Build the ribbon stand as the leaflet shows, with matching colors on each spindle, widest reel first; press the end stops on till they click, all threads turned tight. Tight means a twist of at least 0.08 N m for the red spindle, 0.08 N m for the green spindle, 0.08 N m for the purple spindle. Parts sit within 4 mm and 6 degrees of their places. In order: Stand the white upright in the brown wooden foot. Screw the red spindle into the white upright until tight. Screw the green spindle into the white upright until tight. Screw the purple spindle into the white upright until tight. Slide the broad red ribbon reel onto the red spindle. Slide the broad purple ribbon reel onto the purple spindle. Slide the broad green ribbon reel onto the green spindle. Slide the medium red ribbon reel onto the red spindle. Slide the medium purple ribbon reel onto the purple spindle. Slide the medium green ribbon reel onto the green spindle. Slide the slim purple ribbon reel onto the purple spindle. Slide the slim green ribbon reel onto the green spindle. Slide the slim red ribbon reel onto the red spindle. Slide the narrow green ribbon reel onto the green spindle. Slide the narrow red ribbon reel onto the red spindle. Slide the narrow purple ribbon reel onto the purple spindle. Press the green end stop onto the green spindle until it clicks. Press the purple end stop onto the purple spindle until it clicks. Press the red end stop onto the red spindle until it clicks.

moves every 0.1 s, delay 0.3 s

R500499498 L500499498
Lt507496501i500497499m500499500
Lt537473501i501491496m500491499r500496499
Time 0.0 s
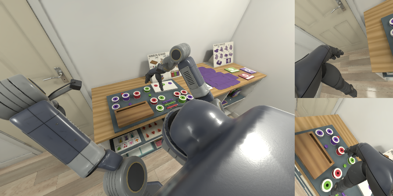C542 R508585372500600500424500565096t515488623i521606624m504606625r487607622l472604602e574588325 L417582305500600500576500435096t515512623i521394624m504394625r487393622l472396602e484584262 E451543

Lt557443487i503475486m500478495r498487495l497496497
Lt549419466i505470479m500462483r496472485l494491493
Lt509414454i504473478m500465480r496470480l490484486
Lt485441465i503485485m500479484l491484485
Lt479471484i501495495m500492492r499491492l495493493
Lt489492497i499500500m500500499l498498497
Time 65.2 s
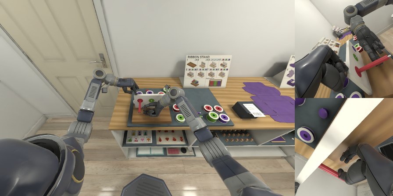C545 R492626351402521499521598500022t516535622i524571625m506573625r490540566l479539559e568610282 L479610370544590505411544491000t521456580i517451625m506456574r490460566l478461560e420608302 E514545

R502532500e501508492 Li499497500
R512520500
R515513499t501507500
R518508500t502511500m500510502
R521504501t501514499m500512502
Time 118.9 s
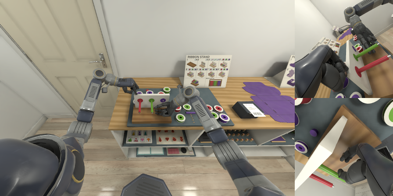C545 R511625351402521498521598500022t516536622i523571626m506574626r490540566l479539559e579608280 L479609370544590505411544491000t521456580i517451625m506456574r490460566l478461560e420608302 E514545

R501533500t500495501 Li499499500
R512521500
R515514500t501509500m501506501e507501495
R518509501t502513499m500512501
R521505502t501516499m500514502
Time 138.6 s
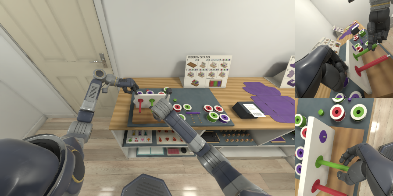C545 R507624349450559563576565501022t515528624i524565625m506565625r490540565l478540557e566615278 L479610370544590505411544491000t521456580i517448626m506456574r490460566l478461560e420609302 E514545

Rl501500501 Li500501499
Rl501500501
Rt500504500i500496500m500496500
R501500501
Rt500504500i500495500m500495500
R501500502t500504500i500495500m500495500
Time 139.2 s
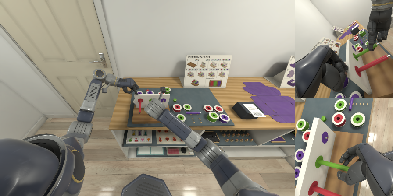C545 R507624349454562564581558501021t515529624i524564625m506564625r490540566l479540559e565612281 L479610370544590505411544491000t521456580i517449625m506456574r490460566l478461560e420609302 E514545

Rt500504500i500495500m500495500
R500500502t500499500m500495500
Rt501506498i499497499m500498499 Li500501499
R500500502t502519494i498492497m499493496r500500497l500500498
R500500502500500501500t504530487i497486494m499488493
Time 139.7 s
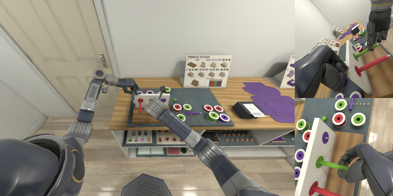C545 R507623349454562563581558501010t515533625i524558626m506557626r490540566l479540559e565612281 L479610370544590506411544491000t521456580i517449625m506456574r490460566l478461560e420609302 E514545

R501501502500500507500t504531486i497484493m499486492r500500497l501500497
R502502501500500514500t505531486i497483493m499485492r500500497
R503503501500500521500r500500497l501501498
R503504501500500526500m500486493r500500497l500500498
R502504500500499528500t506532485r500500497l500500498e509520468
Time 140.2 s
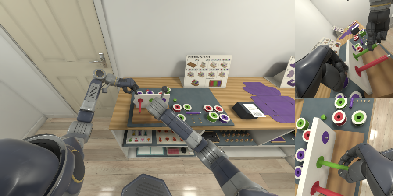C545 R507624350450559563577564501007t514535624i523557625m506556625r490540563l479540556e565613281 L479610370544590506411544491000t521456580i517449625m506456574r490460566l478461560e420609302 E514545

R502504501500499529500e507519466
R501504501500500529500t507533485i497487495r500501497l500501498e501518466
R501503500500500528500
R501502500500499526500t510533485m496488494l500501498
R501502500500499522500
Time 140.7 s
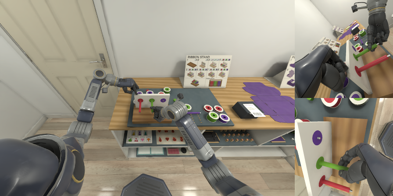C545 R507625350427525563532595500006t511533624i523554624m509555624r490540559l479540553e569626261 L479610370544590506411544491000t521456580i517449625m506456574r490460566l478461560e420609302 E514545

R500501500501500513500t512534484i498489495r499501499l500501499
hold
R499500500500499501500
Ri497488495r500502499
hold
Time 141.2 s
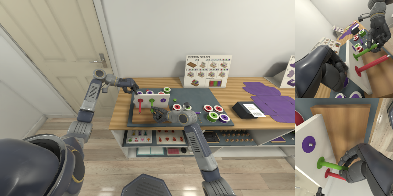C545 R508625350423501564501600500006t512534624i524554624m505556625r490541557l478542551e567630251 L479610370544590506411544491000t521456580i517449625m506456574r490460566l478461560e420609302 E514545

Rt508525490i497491496m500490494r500501500
R500500500500500497500t503509498i499497499m500496499r500499500
R500499499500500494500t500499500i500501500m500501500
R499499499500499493500t500498500i501502500m500502500r500499500
R499499500500499492500t500497499i500503500m500503499 Li500500499
R499499500500500492500t500496499i500504500m500504499
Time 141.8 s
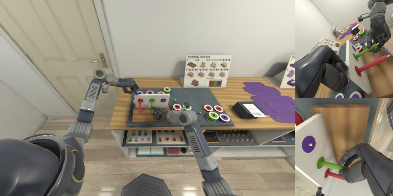C545 R508625350423502563503600500007t512534624i524555624m504556625r490543556l478542551e567630252 L479610370544590506411544491000t521456580i517449625m506456574r490460566l478461560e420609302 E514545

R502499500500500493500t502491500i501512501m501511500r500500503l500498504
R512496498500500493500t502493501i500512501r500499503l500499503
R523494497500499492500t502500501i499503501m501502501r500499507l501498505
R531498500502496492500m501498500l500500503e512497499
R535502504504492492500l500500503
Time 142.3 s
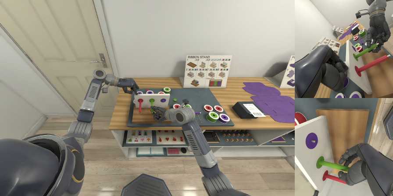C545 R508624350423513563517599500020t512528624i524562625m504563625r490542557l478541552e568628256 L479610370544590505411544491000t521456580i517449625m506456574r490460566l478461560e420609302 E514545

R538505506505489491500t501502500r500500502l500500502
R538505507506486490500r500500502
R535505506506485490500
R532503506505486490500l501500501
R529503506505486489500r500500501
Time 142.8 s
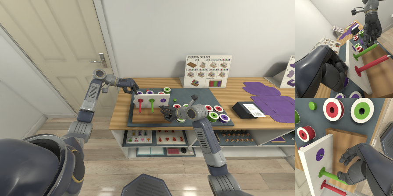C545 R527625350419523553534594510023t514528625i523565626m506566625r490540564l478540558e576626255 L479610370544590505411544491000t521456580i517449625m506456574r490460566l478461560e420609302 E514545

R527503506506486488500
R525503505506486489500l500499501e517490505
R523502505506486489500
R522502505506486488500
R520502505506487488500
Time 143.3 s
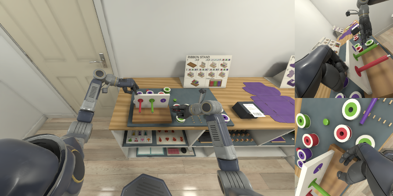C545 R543627353413536533546583532022t515528625i523565626m506566625r490541566l479540559e584622258 L479610370544590506411544491000t521456580i517449625m506456574r490460566l478461560e420609302 E514545

R519502505506487488500
R518502504506487488500
R517501504505487488500
R516501504505487488500
R516501504506487488500
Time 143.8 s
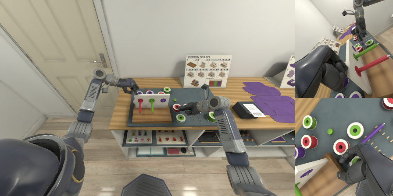C545 R554628355415551517551569551022t515528625i523565626m506566625r490540566l479539560e590617261 L479610370544590506411544491000t521456580i517449625m506456574r490460566l478461560e420609302 E514545

R515501504506487487500
R514501504505487487500
R514501504505487487500
R513502503506488487500
R513501503506488487500e509492500
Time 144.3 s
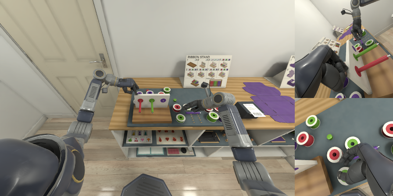C545 R564630356429570502549548573022t515528625i523565626m506566625r490540566l479539560e595611264 L479610370544590506411544491000t521456580i517449625m506456574r490460566l478461560e420609302 E514545

R513501503505488487500
R512501503505488487500
R511501502505488487500 Li500499500
R511501502505488487500
R510501502505488487500
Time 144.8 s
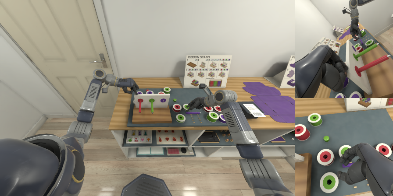C545 R572631358446584495540530586022t515528625i523565626m506566625r490540566l479539560e599608264 L479610370544590506411544491000t521456580i517450625m506456574r490460566l478461560e420609302 E514545

R510501502505488487500
R509501503504488486500
R509502502504488486500
R509502502505488486500
R509501501504488487500
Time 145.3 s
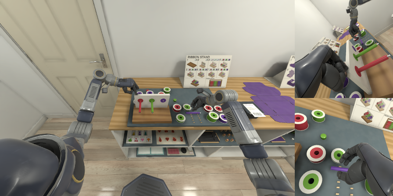C545 R579632359471595494524513596022t515528625i523565626m506566625r490540566l479539560e601606264 L479610370544590506411544491000t521456580i517449625m506456574r490460566l478461560e420609302 E514545

R507501501503490489500
R506501501503493492500
R503501501502497495500e504497498
hold
R500500501500500500500
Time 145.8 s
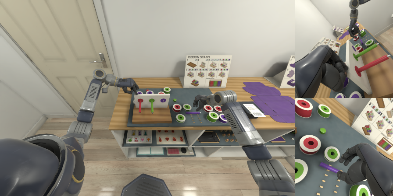C545 R585633360496600498504502600022t515528625i523565626m506566625r490540566l479539560e603604262 L479610370544590506411544491000t521456580i517449625m506456574r490460566l478461560e420609302 E514545

hold
R499502500
R498511501500499501500
R497520502500498501500
R498524501500498501500
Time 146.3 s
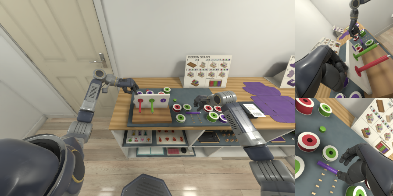C545 R586633360501600500501500600022t515528625i523565626m506566625r490540566l479539560e605604262 L479610370544590506411544491000t521456580i517449625m506456574r490460566l478461560e420609302 E514545

R499523500
R500518500
R499512500
R500510501
R500509501t500505500i500495500m500496501
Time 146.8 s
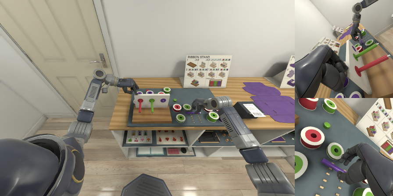C545 R585644360499600500498500600022t515528625i523565626m506566625r490540566l479539560e602608260 L479610370544590506411544491000t521456580i517449625m506456574r490460566l478461560e420609302 E514545

R500506500t500506500i500494500m500496501
R500503500t500506500i500494500m500495500
R500503500t500507499i500493499m500494499
Rt500508499i500498499m500494499
Rt500509499m500499500
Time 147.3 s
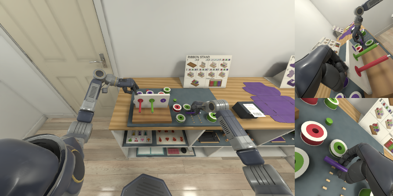C545 R585648361499600500498500600016t515531625i524560626m506563626r490540566l479539560e601609259 L479610370544590506411544491000t521456580i517449625m506456574r490460566l478461560e420609302 E514545

Rt500505499i500498500m500499500
Rt501512496i499494499m500496498r500500499l500500499
Rt502519493i498489497m500491496r500500497l501500497
R500502500t503524490i497487495m499488494
R500496499500499501500m499489495r500500497l501501497
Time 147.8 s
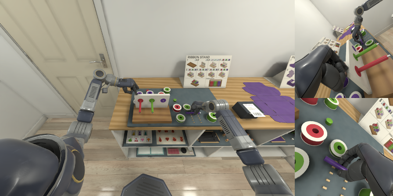C545 R585647361499600500498500600012t515533626i524559626m506559626r490540566l479539560e601609260 L479610371544590506411544491000t521456580i517449625m506456574r490460566l478461560e420609302 E514545

R500490499499498503500t502523491r500500497l501501497
R501489498498496508500i498487495r500500497
R501492498498494513500r500500497l500500498
R501493497497493515500
R499493497495493516500r500501497l500500498
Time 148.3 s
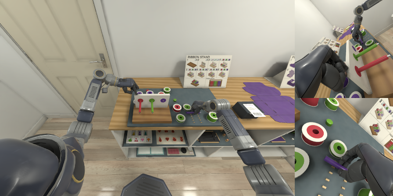C545 R585646360497600499497501600008t515535624i523558626m506558625r490540562l479540555e601609260 L479610370544590505411544491000t521456580i517449625m506456574r490460566l478461560e420609302 E514545

R497492498494494517500
R496491498493495516500
R494491498491497515500r499501498l500501499
R492491499490498515500e500486516
R489491499488500514500
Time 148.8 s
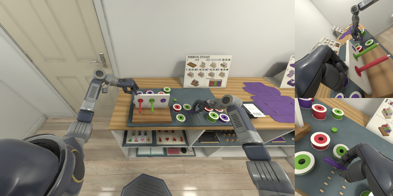C545 R583641359470595490484506599008t514535625i524557626m506558625r490541558l479540552e602605263 L479610370544590506411544491000t521456580i517449625m506456574r490460566l478461560e420609302 E514545

R487491498486502512500r500502499l500501499
R484491498486504510500
R483490498485506507500
R482491498485508505500
R481492499485509504500
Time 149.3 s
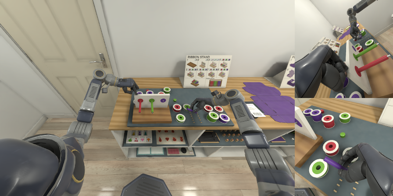C545 R577635356444577469479523595008t514535625i524557626m506558625r490543556l478541551e601598272 L479610370544590506411544491000t521456580i517449625m506456574r490460566l478461560e420609302 E514545

R480493499485510502500
R481493499485511500500
R481493498486512499500
R481494498487512499500e500497502
R481494498487512498500
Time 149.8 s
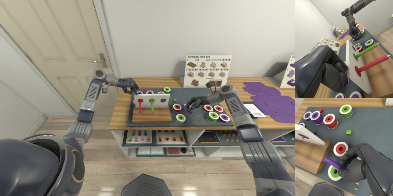C545 R566629355433562460492548587008t514535625i524557626m506558625r490543556l478542551e599596276 L479610370544590506411544491000t521456580i517449625m506456574r490460566l478461560e420609302 E514545

R481494498488513497500
R481495498488514496500
R482496497488514496500
R482495497489513495500
R482496497490514495500
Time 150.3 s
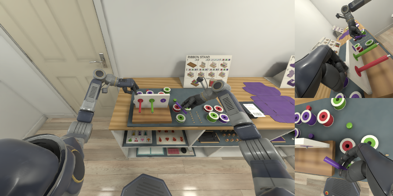C545 R556626354426556462512566574008t514535625i524557626m506558625r490543556l478542551e599596277 L479610370544590506411544491000t521456580i517449625m506456574r490460566l478461560e420609302 E514545

R482496497491514494500
R482497497491514494500
R483497497491514493500
R483497496492515493500
R483497496493515493500e495493508
